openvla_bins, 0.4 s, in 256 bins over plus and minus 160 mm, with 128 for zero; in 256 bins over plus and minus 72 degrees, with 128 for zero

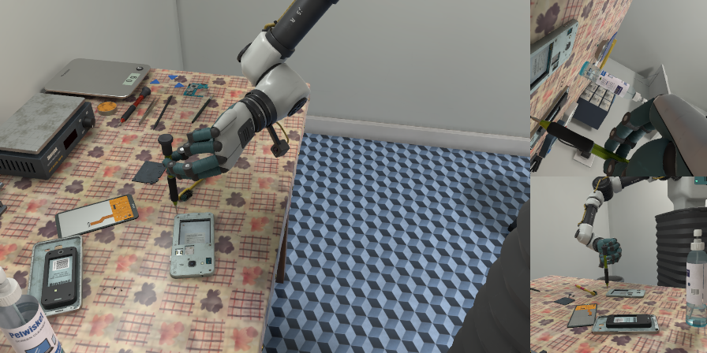R -143 -23 716, -98 22 3, 12 63 -77, 4, tips 15 37 124, 24 57 125, 6 57 125, -10 37 58, -21 40 53. Camera 577, 1 -76 -65

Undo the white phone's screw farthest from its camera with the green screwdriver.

128 129 125 127 161 156 0 128 128 128 128 128 128 128 128 128 128 128 128 128 128 128
